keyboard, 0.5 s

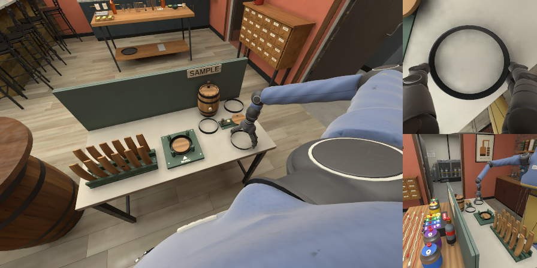R 299 868 642, -1 100 0, 75 1 -66, 152, tips 0 -98 173, 15 93 176, -15 93 175. Base. Camera 890, 0 79 62, 100 0 0

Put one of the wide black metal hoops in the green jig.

> a11 r28 s2 e1
